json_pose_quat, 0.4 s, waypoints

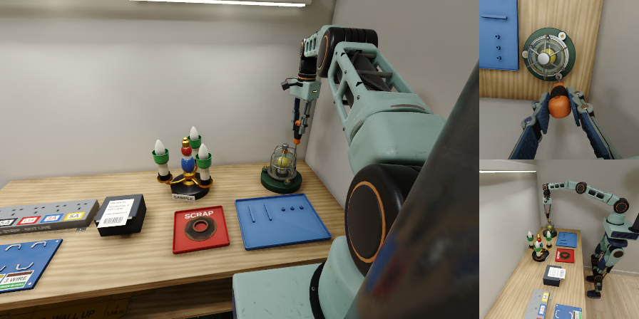R 709 -172 238, 1 -1 -100, 94 35 1, 31. Base. Camera -87 187 580, 85 -13 -51, -14 -99 2
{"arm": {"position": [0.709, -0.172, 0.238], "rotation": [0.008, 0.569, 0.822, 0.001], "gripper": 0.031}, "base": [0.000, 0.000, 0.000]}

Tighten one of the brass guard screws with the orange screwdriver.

{"arm": {"position": [0.711, -0.173, 0.227], "rotation": [0.007, 0.769, 0.640, 0.005], "gripper": 0.000}}
